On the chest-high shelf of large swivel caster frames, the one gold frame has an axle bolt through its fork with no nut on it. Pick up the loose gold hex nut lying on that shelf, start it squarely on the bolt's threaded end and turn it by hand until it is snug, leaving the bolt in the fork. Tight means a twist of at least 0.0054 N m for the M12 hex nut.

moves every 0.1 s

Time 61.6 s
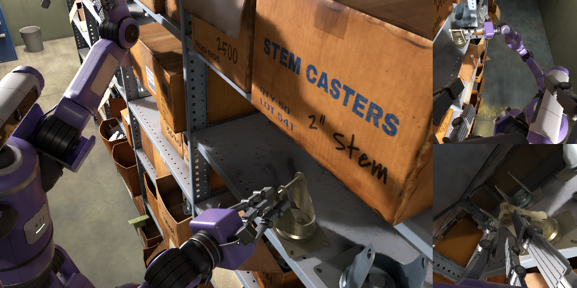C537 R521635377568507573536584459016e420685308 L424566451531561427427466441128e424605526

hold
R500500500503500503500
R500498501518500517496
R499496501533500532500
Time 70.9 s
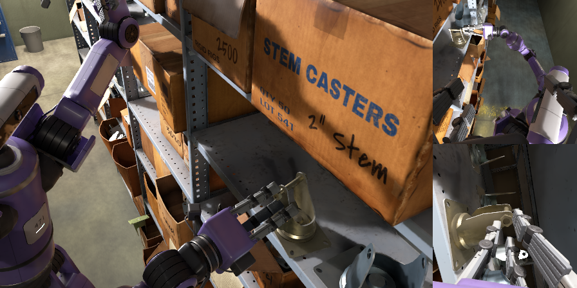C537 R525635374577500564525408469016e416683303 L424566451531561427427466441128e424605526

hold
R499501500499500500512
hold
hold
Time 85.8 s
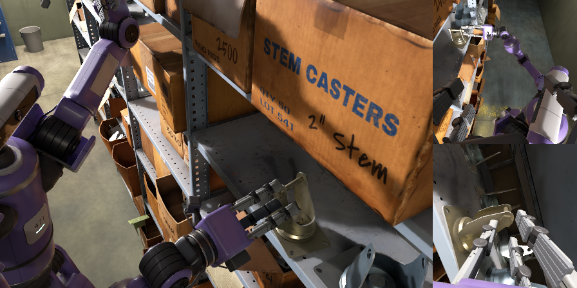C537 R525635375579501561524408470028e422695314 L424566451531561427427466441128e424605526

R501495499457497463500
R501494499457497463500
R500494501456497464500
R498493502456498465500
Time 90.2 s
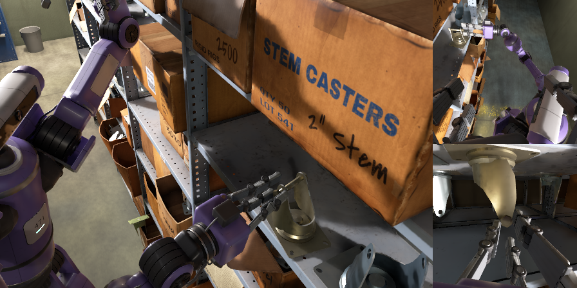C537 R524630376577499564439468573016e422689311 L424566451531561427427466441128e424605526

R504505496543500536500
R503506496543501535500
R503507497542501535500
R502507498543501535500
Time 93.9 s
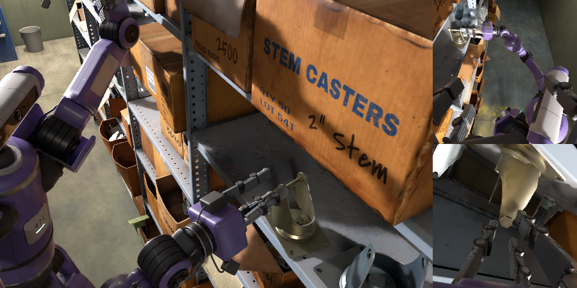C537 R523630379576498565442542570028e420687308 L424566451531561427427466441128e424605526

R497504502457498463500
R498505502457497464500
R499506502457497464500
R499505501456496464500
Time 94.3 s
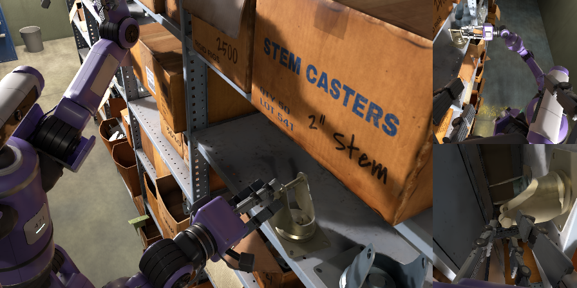C537 R522632380573500568482596519028e419685307 L424566451531561427427466441128e424605526

R500506500456497465500
R501506499456499465500
R501506498456500464500
R501504498457500464500
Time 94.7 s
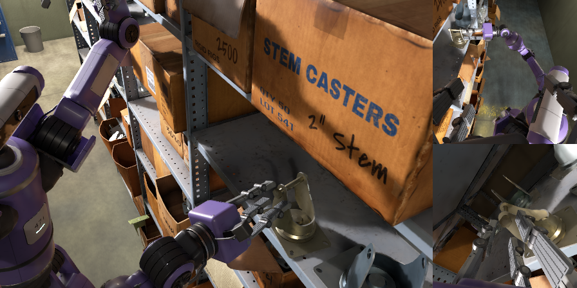C537 R522635379574507567534582454028e418682305 L424566451531561427427466441128e424605526

R502503498470500475500
R501501499488500490500
hold
hold
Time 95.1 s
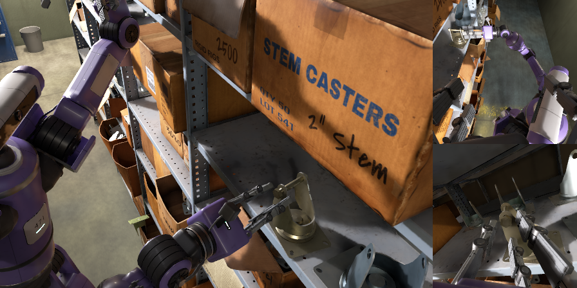C537 R522636379576508565550557435028e418681304 L424566451531561427427466441128e424605526

R500500500
R500500500500500501485
hold
R500500500500500500500
hold
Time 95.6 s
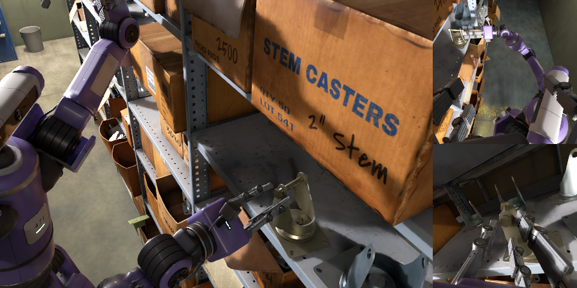C537 R522636379576509565549557435028e418681304 L424566451531561427427466441128e424605526

hold
hold
hold
hold
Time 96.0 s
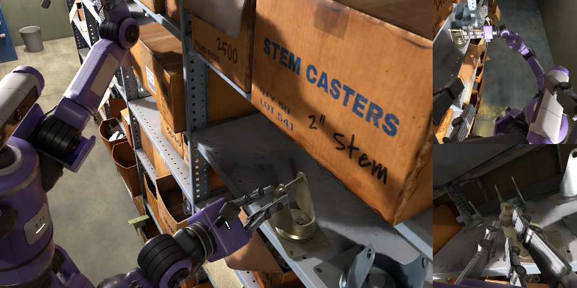C537 R522636379576509565549557435017e418681304 L424566451531561427427466441128e424605526

R500500500501500500500
R499499501514500511500
R498497502531501525496
R499496503541501533500
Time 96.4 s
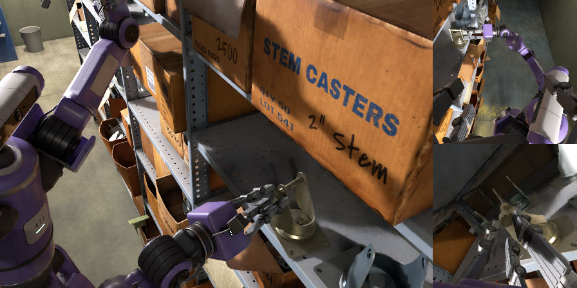C537 R522635379574507567531585457017e418683305 L424566451531561427427466441128e424605526

R499496502544501535500
R500496500544502535500
R501496500544503535500e500506502
R502496499544503535500
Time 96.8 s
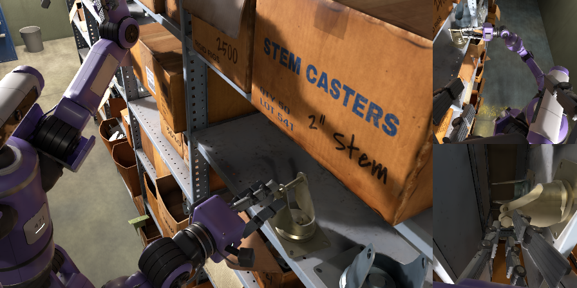C537 R522632380574501567485598515016e419686307 L424566451531561427427466441128e424605526

R502496498543503535500
R503497497543503536500
R504498497543502537500
R504499496543502537500
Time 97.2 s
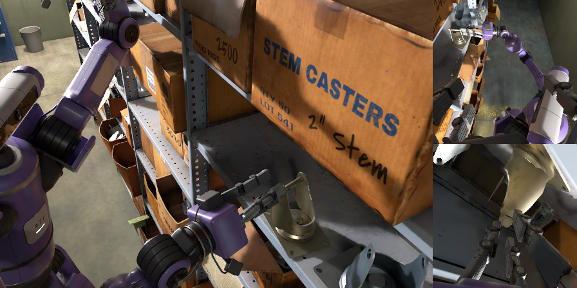C537 R523630379577498563442537572016e421689310 L424566451531561427427466441128e424605526

R504500495543501536500
R504502495543501536500
R504503495543500536500
R504505495543500535500
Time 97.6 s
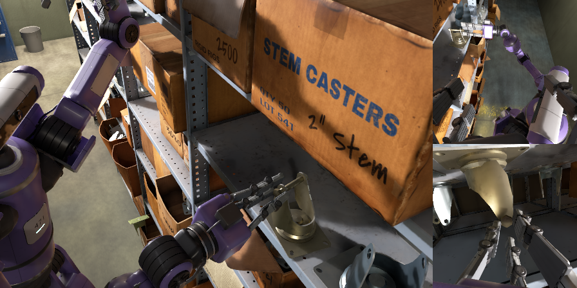C537 R525630376578499562445453569016e424692314 L424566451531561427427466441128e424605526

R503506496544500535500
R502507497544501535500
R502508498544501535500
R501508499544501534500
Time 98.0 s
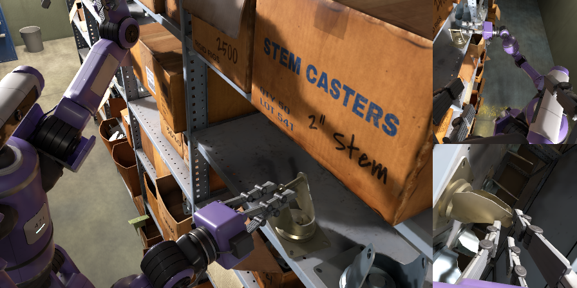C537 R526633375580498561486402516016e426698320 L424566451531561427427466441128e424605526

R500508500544502534500
R499508501544503535500
R498507502543503536500
R497506503543503536500
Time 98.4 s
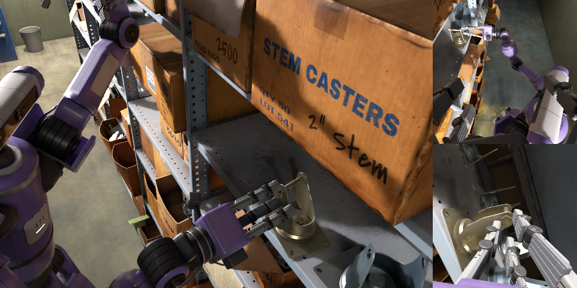C537 R525635376582501557530414458016e428704329 L424566451531561427427466441128e424605526

R497505503542502535500
R498504502530501525500
R499502501
R500501500502500502500
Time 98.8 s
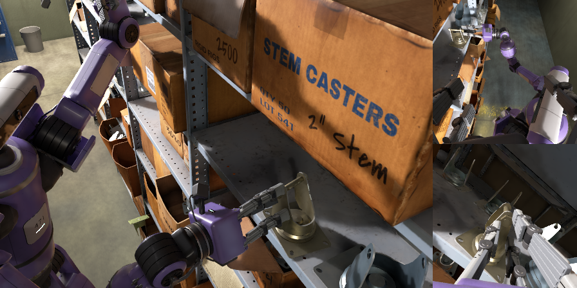C537 R524636377582505557553456428016e431706336 L424566451531561427427466441128e424605526

hold
hold
R500501500499500500512
hold
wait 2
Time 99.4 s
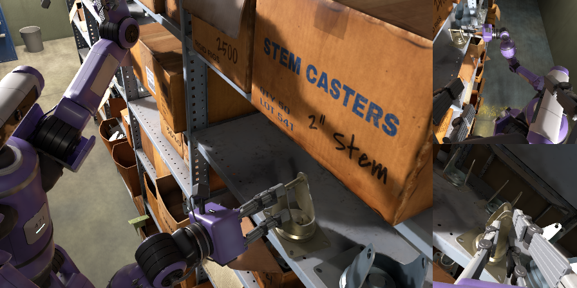C537 R524637377582506557553456428023e431706336 L424566451531561427427466441128e424605526

hold
hold
R500499500499500499500
R501499499486500489500
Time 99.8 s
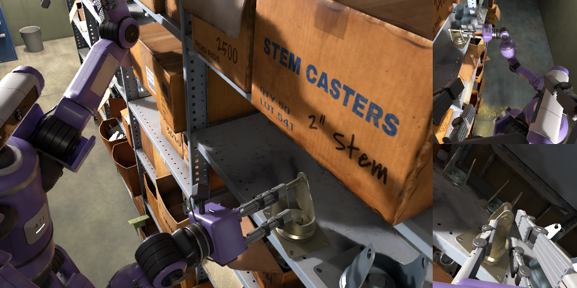C537 R524636377582505557552452430028e431705336 L424566451531561427427466441128e424605526

R503498497469499474500
R503496496459498466500
R502496496456497465500
R501495498456497465500
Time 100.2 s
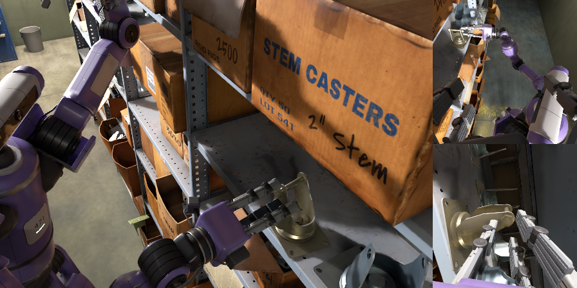C537 R525634375581500558515403479028e428703327 L424566451531561427427466441128e424605526

R501494500456497465500
R500494501455497466500
R499493501455498466500
R498494502455499466500
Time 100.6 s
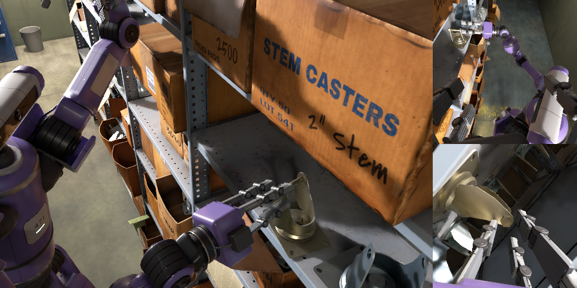C537 R525632376579499562470412537028e425696318 L424566451531561427427466441128e424605526

R498496503455500466500
R497496504456500466500
R496497505456500465500
R496499505456500464500
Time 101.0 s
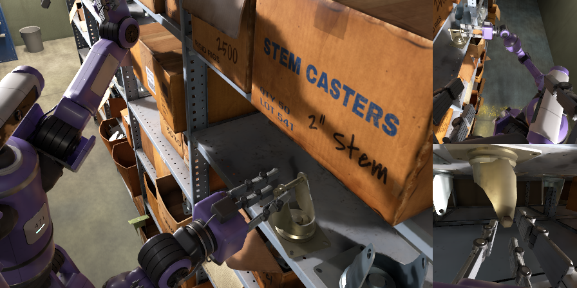C537 R524630378578499562438491578028e423690313 L424566451531561427427466441128e424605526

R496501505457499464500
R496502504457498464500
R497503503457498464500
R498504503457498464500
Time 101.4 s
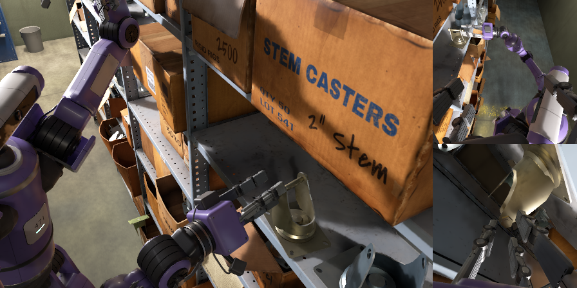C537 R522631380576498565455570555028e420687308 L424566451531561427427466441128e424605526

R498505503456497464500
R498505502456497465500
R499506500456497465500
R500506499455498466500
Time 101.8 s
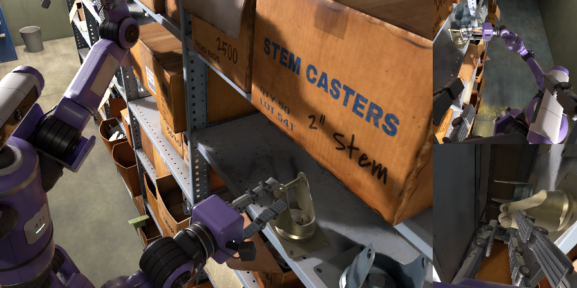C537 R522634380574503568503600492028e419684306 L424566451531561427427466441128e424605526

R501506499455499466500
R501505499456499465500
R502505498456500465500
R502503498469500476500
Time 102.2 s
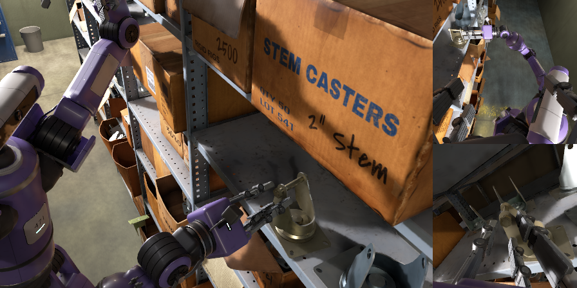C537 R523636379577508564547561436028e417680304 L424566451531561427427466441128e424605526

R501501499488500490500
R500501500
hold
R500500500500500501485
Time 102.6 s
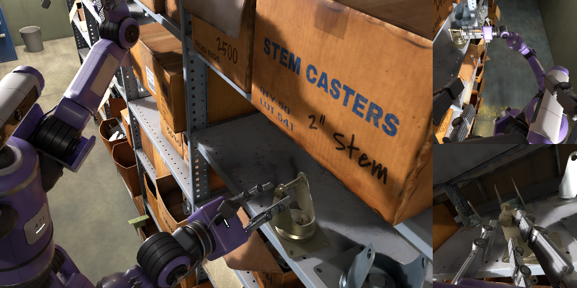C537 R523636379577508563549555433028e417680303 L424566451531561427427466441128e424605526

R500500500
hold
hold
hold
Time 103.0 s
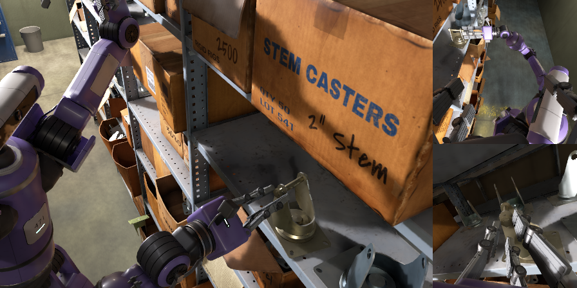C537 R523636379577509563549555433017e417679303 L424566451531561427427466441128e424605526

hold
R500500500501500500500
R500499501514501510496
R499497502532502524500
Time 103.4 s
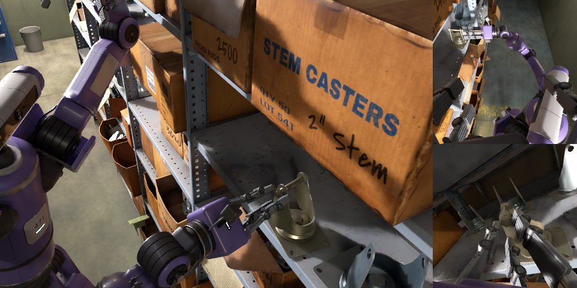C537 R522635380576508564541571443017e417680304 L424566451531561427427466441128e424605526

R498496502542503532500
R499495501544502533500
R500495501544502533500
R501495500545503533500
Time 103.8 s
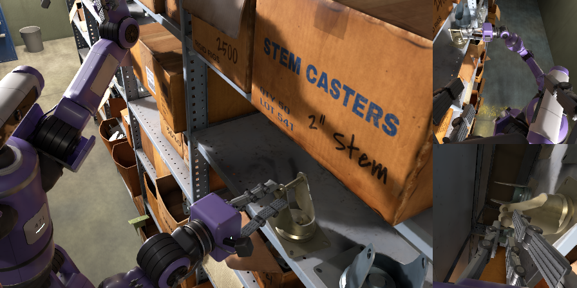C537 R522633380576502565494600504016e419685307 L424566451531561427427466441128e424605526

R501495499545503533500
R502496499545503533500
R503497498544503533500
R503497497544503534500
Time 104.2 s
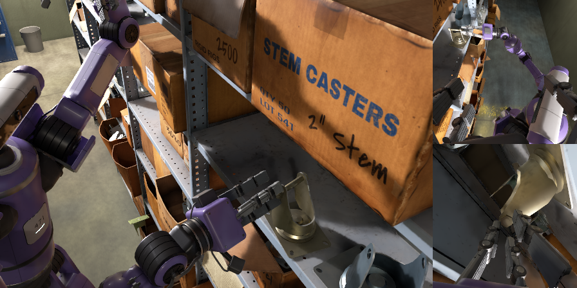C537 R522631380579498562456568558016e421690311 L424566451531561427427466441128e424605526

R504498496544502535500
R504500496544501535500
R504501495544501534500e510513519
R504502495544501534500
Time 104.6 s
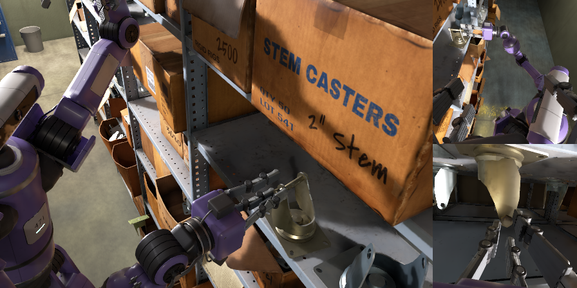C537 R524630377581500559442478579016e425695318 L424566451531561427427466441128e424605526

R504504496545500533500
R503505496545500532500
R503506497545501532500
R502507497545501533500
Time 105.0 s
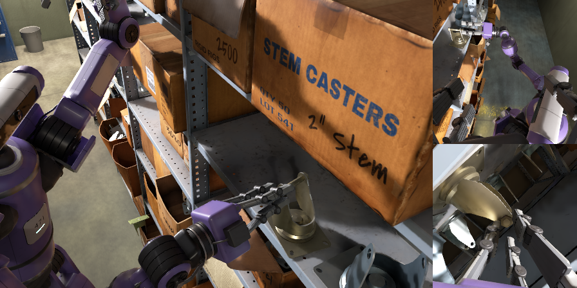C537 R525631376581498559466417545016e429701327 L424566451531561427427466441128e424605526

R501507498545502532500
R500507500545502532500
R499507501545503533500
R498506502544503533500
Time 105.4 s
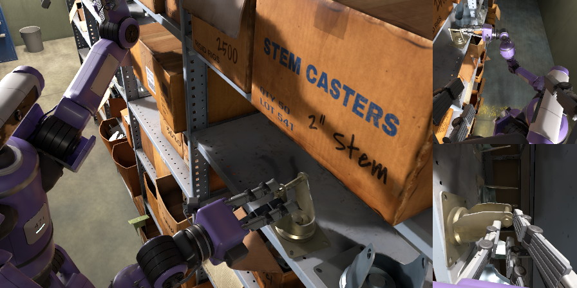C537 R525635376584500554520407470016e431707338 L424566451531561427427466441128e424605526

R498505503544503533500
R497505504544502533500
R498503503530501524500
R499501501512500510500
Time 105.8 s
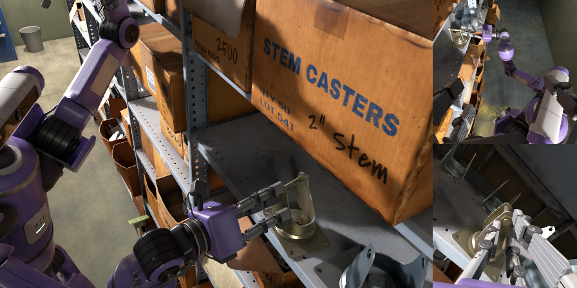C537 R525636377584505554548447430016e435708350 L424566451531561427427466441128e424605526

hold
hold
hold
R500501500500501500512
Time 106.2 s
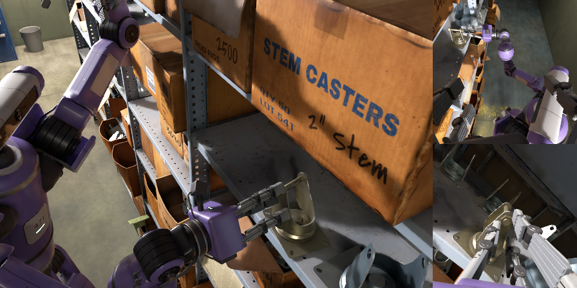C537 R524636377584505554549449429016e435708350 L424566451531561427427466441128e424605526

hold
hold
hold
hold
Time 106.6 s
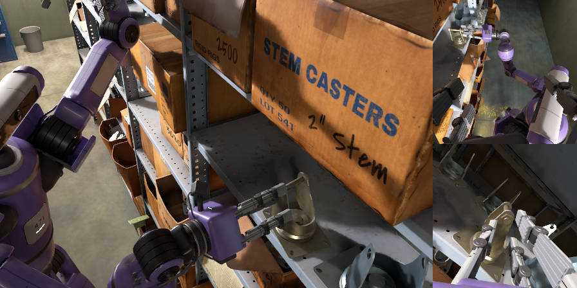C537 R525636377584506553548450428028e435708351 L424566451531561427427466441128e424605526

R500499500
R500499500499500499500
R501498499486499489500
R503497497468498475500
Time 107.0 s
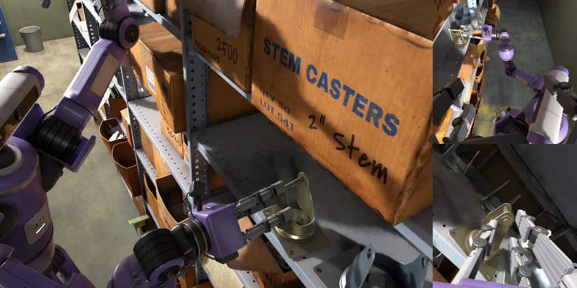C537 R525636377585504553545440434028e435708349 L424566451531561427427466441128e424605526

R503496496458497468500
R502496497455497467500
R500494498454497467500
R500494500454497467500
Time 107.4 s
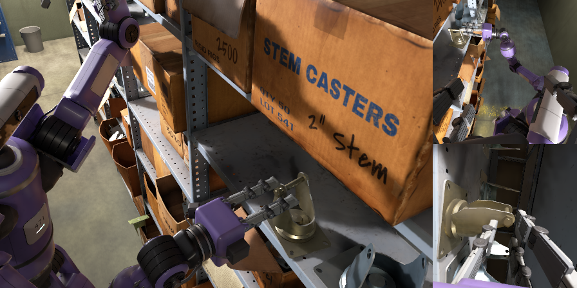C537 R526633376583499556498400502028e431706335 L424566451531561427427466441128e424605526

R500493501454497467500e494487476
R499494501454498468500
R498494502454499468500
R497495503454500467500
